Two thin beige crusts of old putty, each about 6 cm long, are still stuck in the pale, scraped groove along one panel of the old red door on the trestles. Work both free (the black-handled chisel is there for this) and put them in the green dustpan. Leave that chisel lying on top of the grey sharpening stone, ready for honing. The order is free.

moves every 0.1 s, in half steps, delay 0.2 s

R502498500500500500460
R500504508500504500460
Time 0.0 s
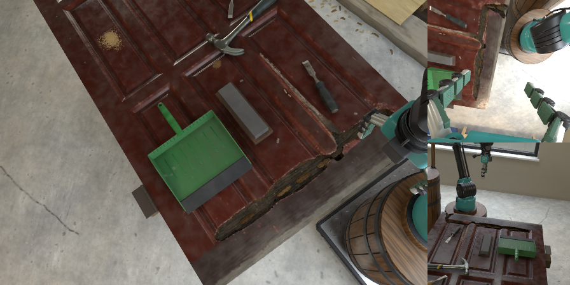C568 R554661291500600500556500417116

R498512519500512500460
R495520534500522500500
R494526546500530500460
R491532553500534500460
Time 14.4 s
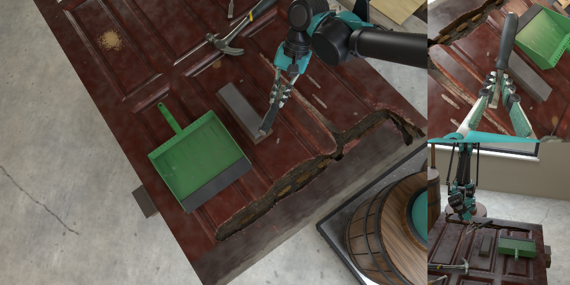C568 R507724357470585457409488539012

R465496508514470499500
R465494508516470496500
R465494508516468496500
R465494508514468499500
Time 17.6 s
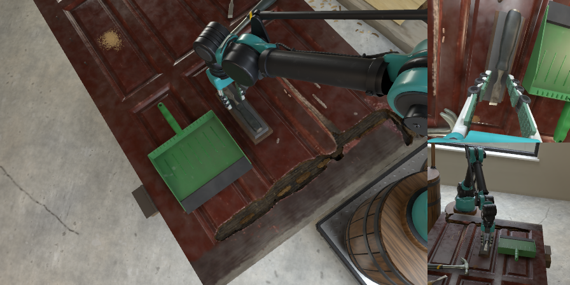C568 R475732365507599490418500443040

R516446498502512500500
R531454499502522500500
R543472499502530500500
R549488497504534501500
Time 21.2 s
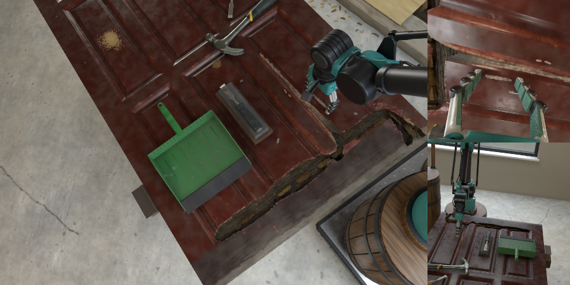C568 R539743363500600500443500582078

R502498498
hold
hold
hold
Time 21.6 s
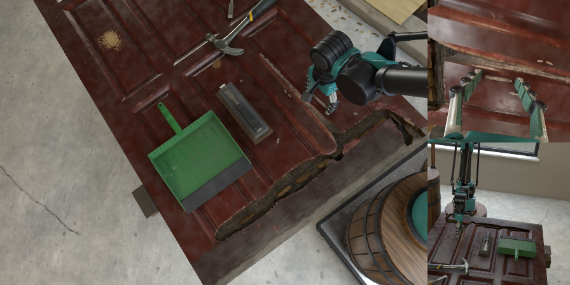C568 R539743363500600500443500582078

R502502500
hold
hold
R502502500500500500490
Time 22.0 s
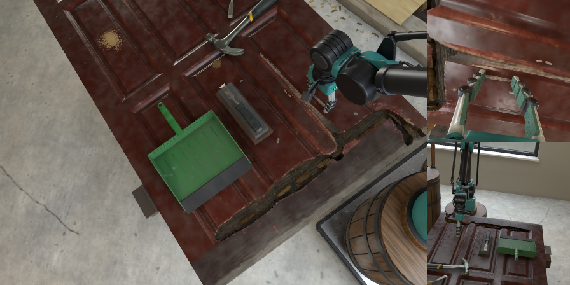C568 R539743363500600500443500582061

hold
hold
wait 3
R498480498
R490456494
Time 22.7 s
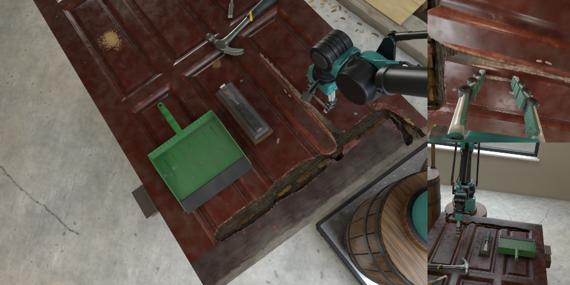C568 R539743363500600500443500582061

R477430489
R464416484
R447418475
R431430468
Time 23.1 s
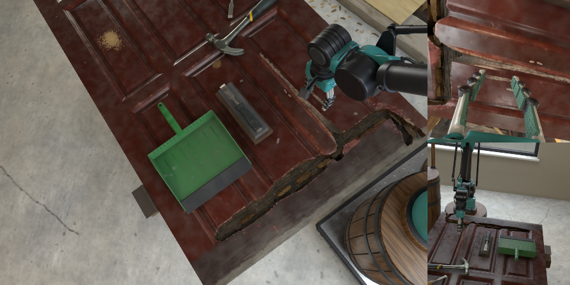C568 R536734362500600500443500582061

R417456461
R406480458
R402492456
R402496454
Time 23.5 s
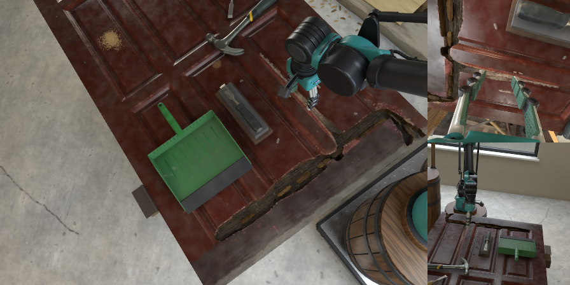C568 R521720355501600500443500582061

R404496454
R402496456
R402498456
R402498454
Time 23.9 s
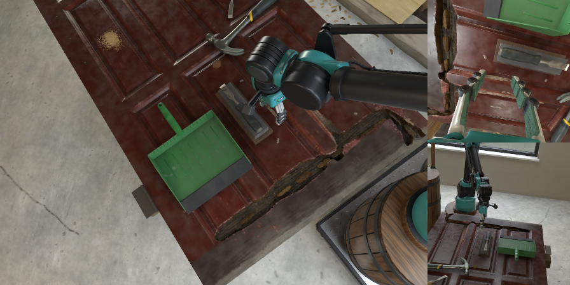C568 R500719346501600500443500582061

R402498454
R402498454
R402500454
R404508456
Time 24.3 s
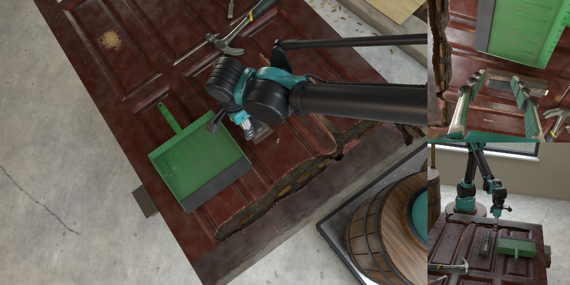C568 R478719336501600500443500582061

R420536463
R436562471
R459570481
R477564489
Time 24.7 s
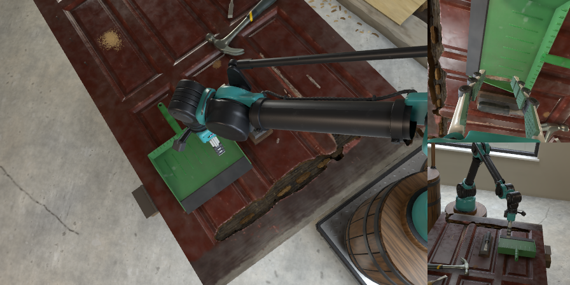C568 R458723327501600500443500582061

R491548496500502502500
R498532498500502500517
R502516498
hold
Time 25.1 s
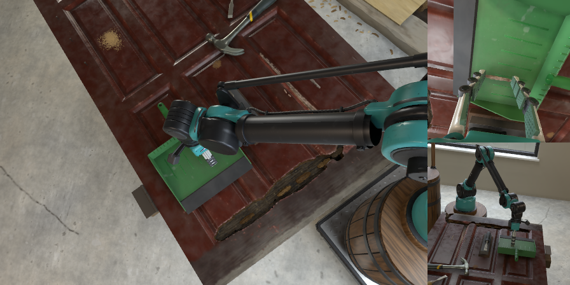C568 R451738324500600500443500583061

hold
hold
hold
hold
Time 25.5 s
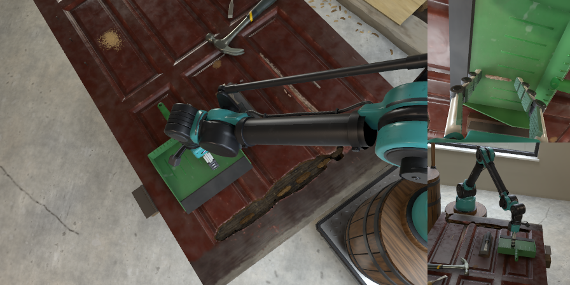C568 R451740324500600500444500583078

hold
R505474503
R509448504
R519426510
R531416518
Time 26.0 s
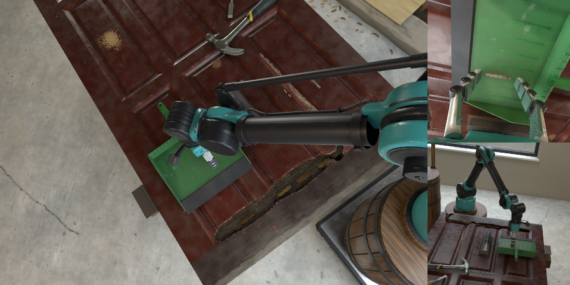C568 R451737324500600500444500583078

R553426533
R569448544
R582474553
R586490556
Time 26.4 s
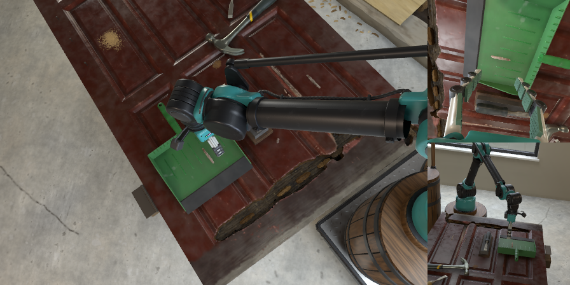C568 R460721330500600500444500583078

R588496556
R588498556
R588498556
R588496556
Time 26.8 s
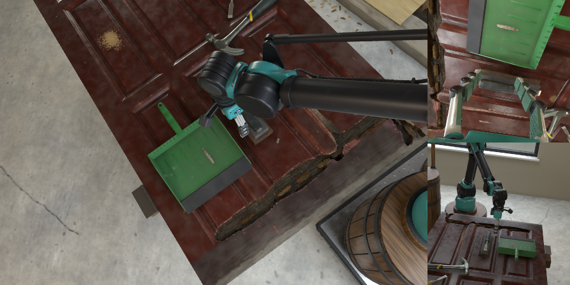C568 R478719342500600499444500583078

R589496558
R587498558
R586498556
R588498556
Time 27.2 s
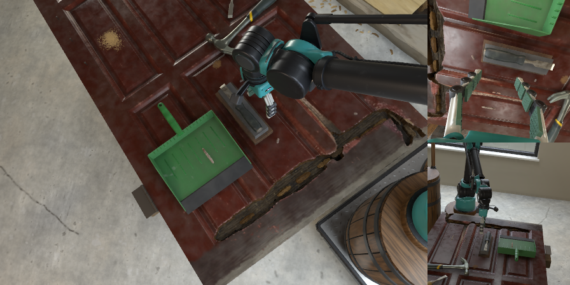C568 R498719355500600499444500583078

R589496558
R587498558
R586506556
R582518553
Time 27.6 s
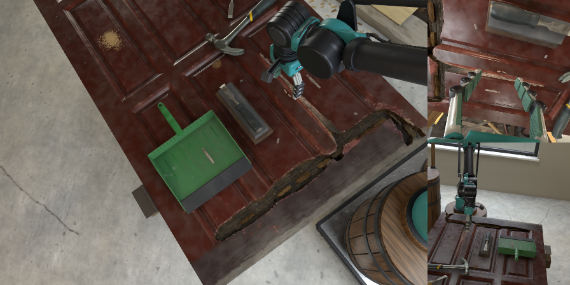C568 R516719368499600499444500583078

R567544544
R553564533
R535558521
R522542514
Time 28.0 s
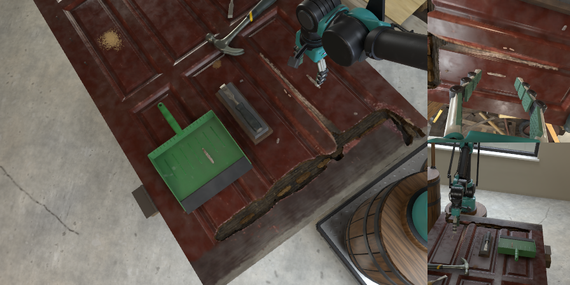C568 R532727379499600499444500583078

R512520506
R504504501
hold
hold
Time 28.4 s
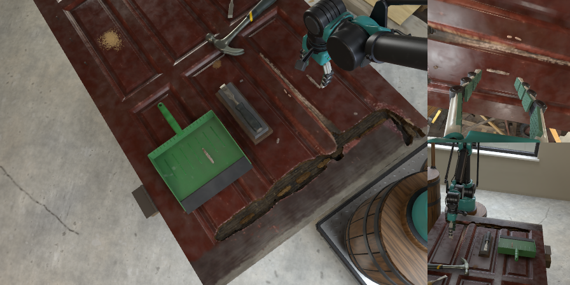C568 R536735382500600500444500583078

R499510496500498500500
R499522494
R499526496500498500500
R499524496
R502522498
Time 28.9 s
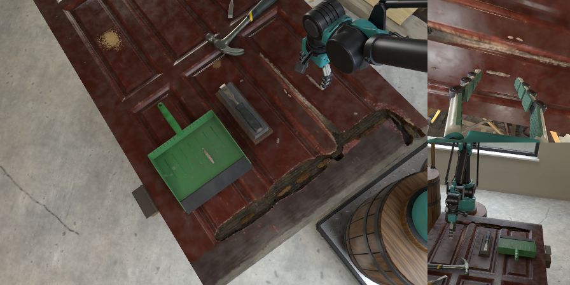C568 R536738381500600500443500582078

R502518498
hold
R502500500
R502498500500498500476
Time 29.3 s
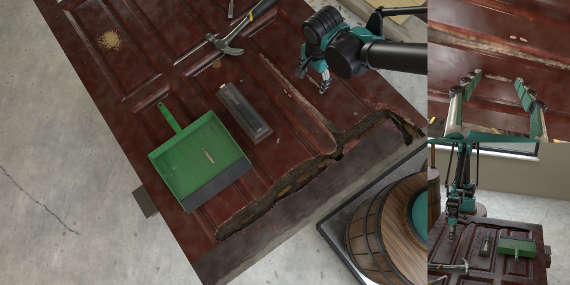C568 R536743381500600500442500582078

hold
hold
hold
hold
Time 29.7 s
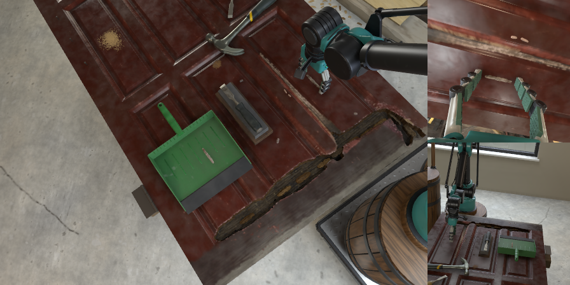C568 R536743381500600500442500581078

hold
hold
hold
hold
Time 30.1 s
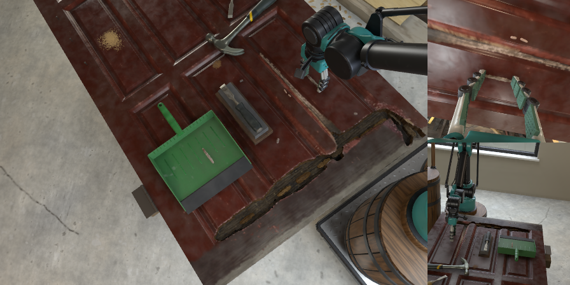C568 R536743381500600500442500581061

R502504500500502500490
hold
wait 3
R502504500500500500500
hold
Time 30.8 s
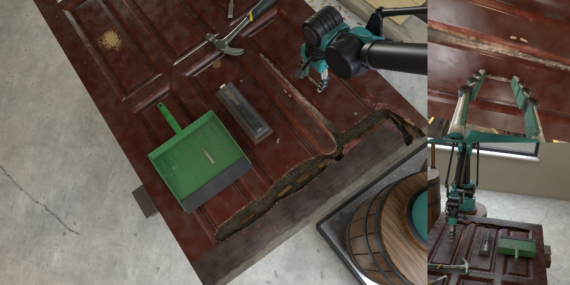C568 R536743381500600500442500581061

hold
R497482497
R492456492
R482430484
R468416476
R454418467
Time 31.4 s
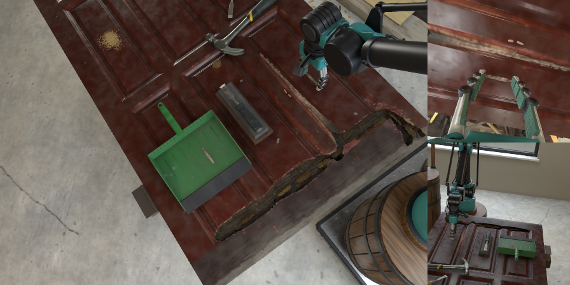C568 R534737380500600500442500581061

R439430458
R425454449
R417478443
R413492440
